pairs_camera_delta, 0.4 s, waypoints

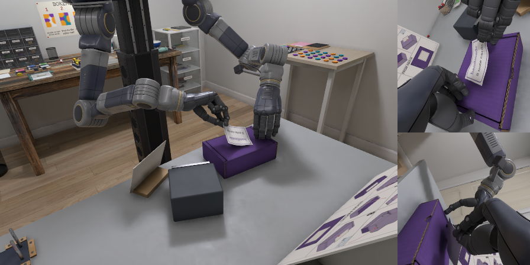R 72 -28 749, 68 73 9, 68 -67 29, 0, tips 16 44 123, 25 46 124, 7 48 125, -10 43 56, -22 42 51. L 190 -3 786, 5 87 49, 31 -48 82, 27, tips 16 -26 124, 21 -67 125, 4 -68 125, -12 -70 121, -28 -72 109. Base. Camera 473, -5 -87 -50

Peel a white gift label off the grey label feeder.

R: position x=-3 y=+8 z=+2 rotation rx=+0.1 ry=+0.0 rz=+0.0 thumb thumb_x=+3 thumb_y=+25 thumb_z=-13 index index_x=-6 index_y=-10 index_z=-5 middle middle_x=-2 middle_y=-12 middle_z=-8 ring ring_x=+0 ring_y=+0 ring_z=+0 little little_x=+0 little_y=-1 little_z=+0 | L: position x=+0 y=+8 z=+4 rotation rx=-0.2 ry=+0.0 rz=+0.2 grip=+6 thumb thumb_x=-1 thumb_y=+3 thumb_z=+1 index index_x=+0 index_y=-2 index_z=+0 middle middle_x=-1 middle_y=-2 middle_z=+0 ring ring_x=+0 ring_y=-1 ring_z=+0 little little_x=+0 little_y=+0 little_z=+0
